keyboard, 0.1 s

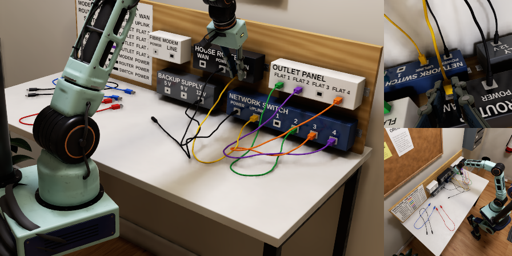R 156 505 1553, 27 88 38, -80 -1 59, 15. Base. Camera 1492, 2 41 91, 100 -4 0

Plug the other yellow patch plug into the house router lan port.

> d1 w3 x15
